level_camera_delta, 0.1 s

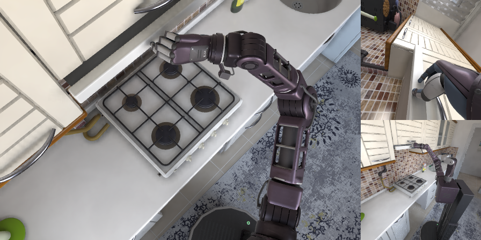R -52 528 386, -76 24 61, -65 -37 -66, 9, tips 14 24 104, 13 54 105, 6 37 63, -9 34 55, -18 33 50. Camera 2142, -1 94 35, 100 1 0

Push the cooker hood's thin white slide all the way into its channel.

R481502518500500500499t497501500i500501500m500500500r500500500l500500500
